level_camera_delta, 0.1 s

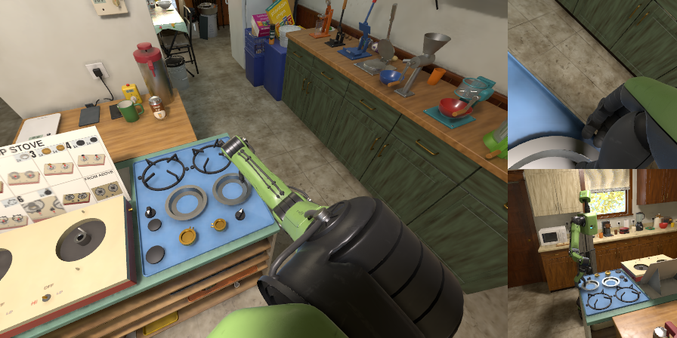R -29 692 530, -21 97 -14, 80 25 55, 25, tips 15 26 125, 24 67 126, 6 65 125, -10 40 66. Base. Head -45 50. Camera 1572, 0 76 64, 100 0 0

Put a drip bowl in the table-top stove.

R499504499499500500493t500505500i500495500m500497501r500500500 B500500500
